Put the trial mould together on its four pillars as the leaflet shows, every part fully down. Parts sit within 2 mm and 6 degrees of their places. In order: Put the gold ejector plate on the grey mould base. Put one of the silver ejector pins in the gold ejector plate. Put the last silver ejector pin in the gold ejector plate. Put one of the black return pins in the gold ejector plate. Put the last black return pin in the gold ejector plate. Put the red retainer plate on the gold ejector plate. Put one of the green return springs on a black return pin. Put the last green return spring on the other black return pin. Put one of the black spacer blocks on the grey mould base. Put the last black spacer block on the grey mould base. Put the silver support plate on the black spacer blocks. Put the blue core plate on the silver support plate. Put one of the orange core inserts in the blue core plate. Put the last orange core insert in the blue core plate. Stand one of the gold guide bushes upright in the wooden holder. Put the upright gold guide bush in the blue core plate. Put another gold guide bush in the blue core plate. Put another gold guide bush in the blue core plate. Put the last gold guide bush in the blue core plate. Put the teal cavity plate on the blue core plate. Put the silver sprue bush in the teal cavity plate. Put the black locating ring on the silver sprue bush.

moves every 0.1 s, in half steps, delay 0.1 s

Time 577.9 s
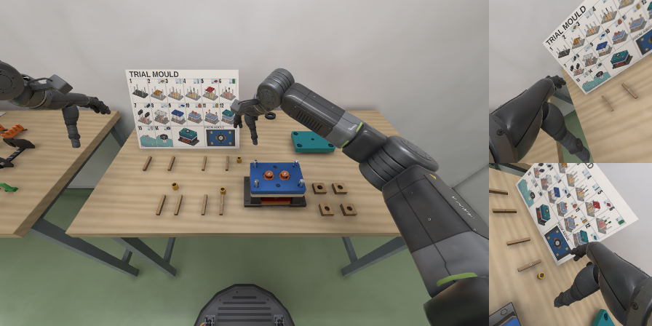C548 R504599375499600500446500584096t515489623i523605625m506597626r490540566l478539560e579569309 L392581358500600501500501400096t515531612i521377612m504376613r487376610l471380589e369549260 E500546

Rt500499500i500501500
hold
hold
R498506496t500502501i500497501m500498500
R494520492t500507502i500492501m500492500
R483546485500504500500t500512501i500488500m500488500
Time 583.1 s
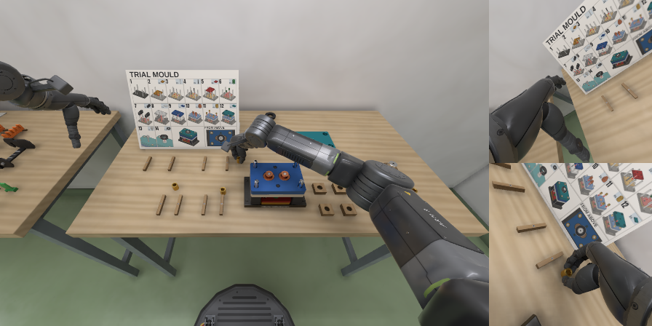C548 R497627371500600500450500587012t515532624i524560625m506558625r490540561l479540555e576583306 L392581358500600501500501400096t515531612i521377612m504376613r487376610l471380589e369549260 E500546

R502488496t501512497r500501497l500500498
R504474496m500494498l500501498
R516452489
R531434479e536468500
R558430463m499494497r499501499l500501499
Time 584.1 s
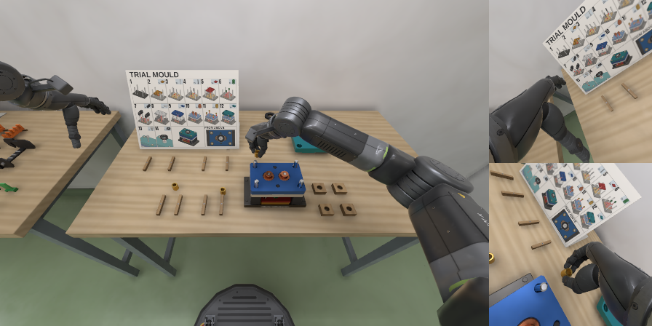C548 R516607360500600501450499587012t515532624i524560625m506558625r490542556l478541551e596575300 L392581358500600501500501400096t515531612i521377612m504376613r487376610l471380589e368549260 E500546

R589442440498500500500
R587446442e573466443
R580460448
R566478459
R541498474
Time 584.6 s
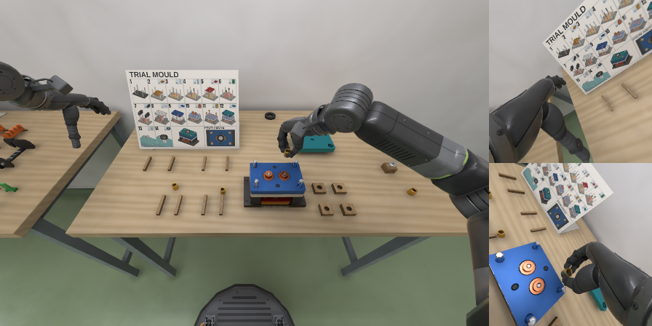C548 R536595348500600501450499587012t515532624i524560625m506558625r490543556l478541551e615568287 L392581358500600501500501400096t515531612i521377612m504376613r487376610l471380589e368549260 E500546

R518510489
hold
R500504500
hold
hold
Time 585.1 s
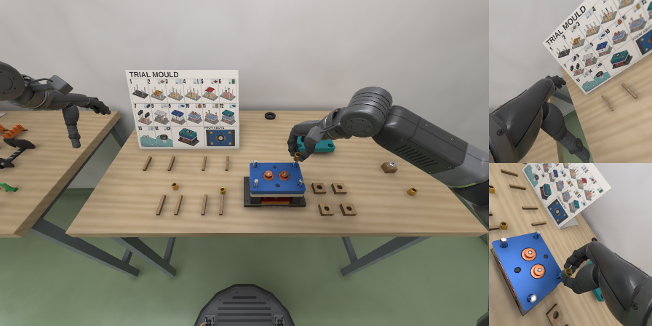C548 R542595344500600500450500587012t515532624i524560625m506558625r490543556l478541551e619568283 L392581358500600501500501400096t515531612i521377612m504376613r487376610l471380589e368549260 E500546

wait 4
R504502498
R504508498500502502500
R504514498
R502518498500500502500
R502524498t502512496i499493498m500495498
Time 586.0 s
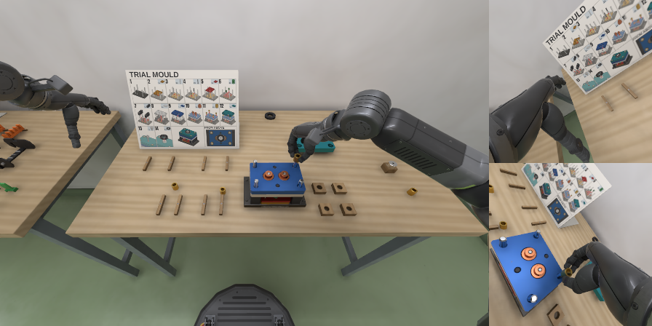C548 R543597344499600500451499587012t515532624i524560625m506558625r490543556l478541551e620569282 L392581358500600501500501400096t515531612i521377612m504376613r487376610l471380589e368549260 E500546

R502528498
R502526498
R502520498
hold
hold
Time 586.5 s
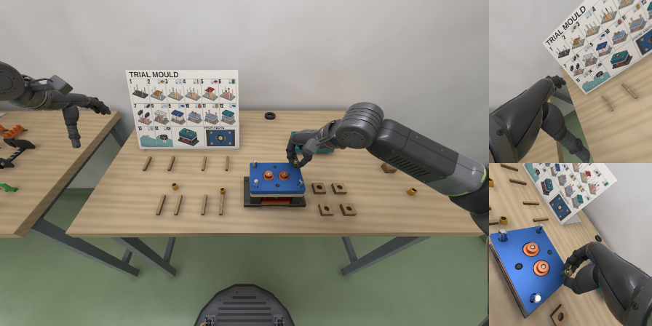C548 R543603344499600500451499587012t516532624i524559625m506558625r490543556l478541551e620572281 L392581358500600501500501400096t515531612i521377612m504376613r487376610l471380589e368549260 E500546

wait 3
Rt501506499i499497499m500497499
Rt500499500i500499500m500499500
Ri500501500m500501500
R502500498t500499500i500502500m500502500
Rt500499500i500503500m500503500
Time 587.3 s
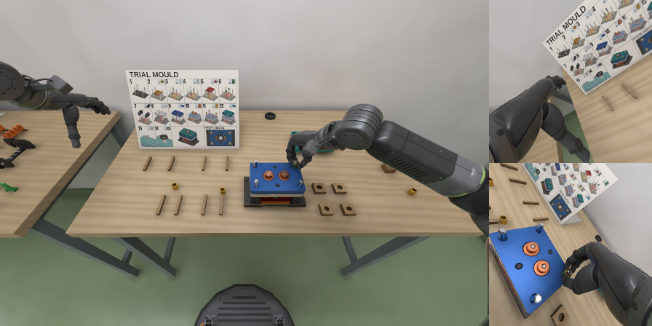C548 R543604344499600500451499587014t516530625i524560626m506559626r490543556l478541551e620572281 L392581358500600501500501400096t515531612i521377612m504376613r487376610l471380589e368549260 E500546

Rt500498500i500503500m500503500
Rt500493500i500508500m500509500r500498504l500500502
Rt500495500r500499504l500499503
Rr500498507l501498506
Rl500499504
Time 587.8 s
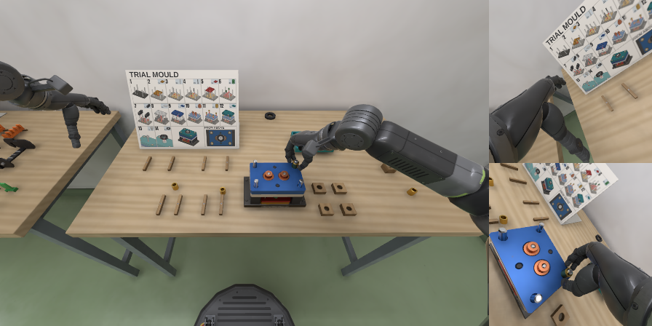C548 R543604344499600500451499587028t515525625i524568626m506568625r490542559l478541552e620572281 L392581358500600501500501400096t515531612i521377612m504376613r487376610l471380589e368549260 E500546

Rr500500503
Rr500500502l500500502
Rr500500502
hold
Rr500500502l501500501
hold
Rl500500501
R502496498t500498500i500502500m500502500
R502488498t500495500i500505500m500505500
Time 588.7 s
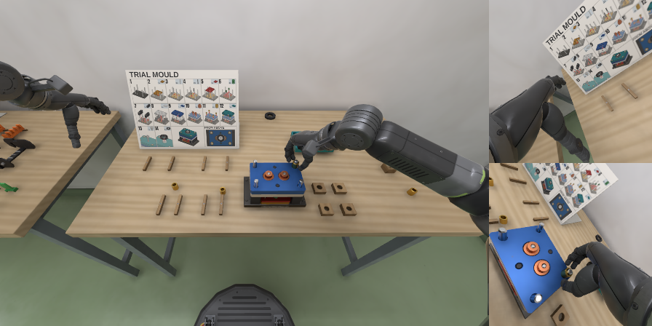C548 R543604344499600500451499587030t515524624i524570626m506570626r490541566l479540559e620572281 L392581358500600501500501400096t515531612i521377612m504376613r487376610l471380589e368549260 E500546

R500474498
R492450496500496500500
R478430495500492500500
R446440492500480500500
R415470488500468500500
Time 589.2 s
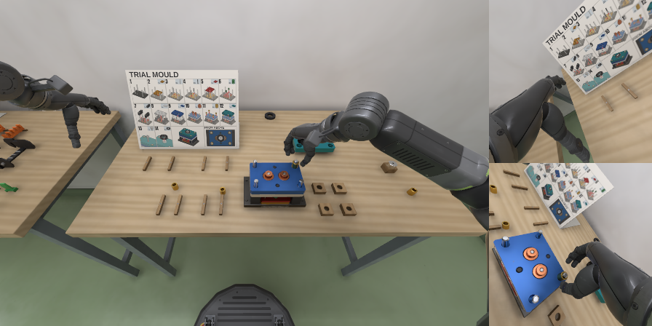C548 R541596344499600500449499586040t515519624i524575626m506574626r490541566l478540559e619569283 L392581358500600501500501400096t515531612i521377612m504376613r487376610l471380589e368549260 E500546

R395496487500460500500e445502559
R391510485500458500500e439506557
R391516485500458500500e432510555
R393518483502458500500e428514551
R395518485502458500500e426514547
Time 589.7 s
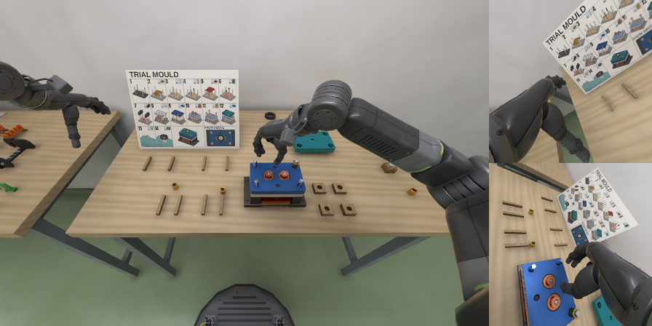C548 R517594340500600499424500565040t515519624i524575626m506574626r490541566l478540559e605569296 L392581358500600501500501400096t515531612i521377612m504376613r487376610l471380589e368549260 E500546

R395520485502458500500e422514544
R397528485500460500500e420514540
R403538486500464502500
R425556487500472502500
R450570490502480502500
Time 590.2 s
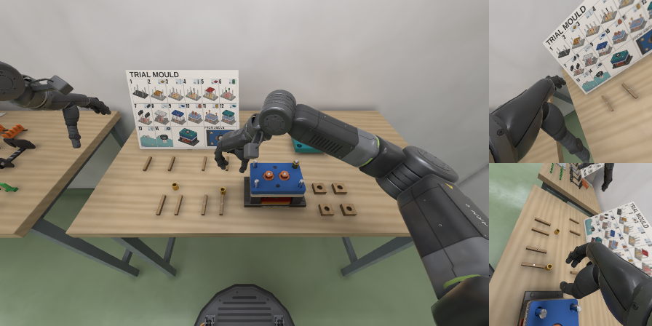C548 R491601336500600500407500536040t515519624i524575626m506574626r490541566l478540559e586573306 L392581358500600501500501400096t515531612i521377612m504376613r487376610l471380589e369549260 E500546

R474576493
R490570496500496500500
R498550498
R502530498
R502512498
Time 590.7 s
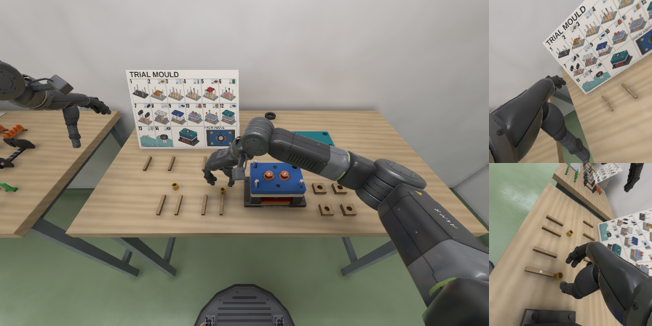C548 R484618335500600500404500527040t515519624i524575626m506575626r490541566l478540559e580582305 L392581358500600501500501400096t515531612i521377612m504376613r487376610l471380589e369549260 E500546

hold
hold
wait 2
R502504498
R502514498502498502500
R502526498
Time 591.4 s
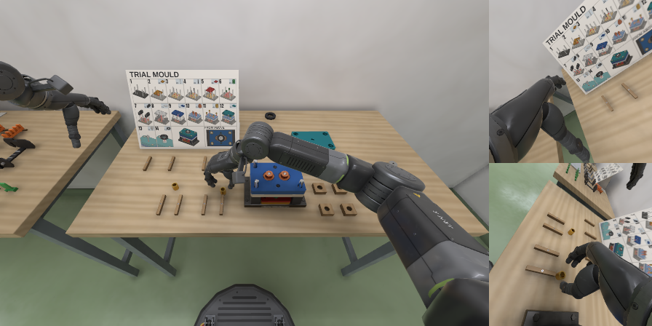C548 R484620335500600500404500527040t515519624i524575626m506575626r490541566l478540559e580583304 L392581358500600501500501400096t515531612i521377612m504376613r487376610l471380589e369549260 E500546

R502532498
R502528498
R502520498
hold
hold
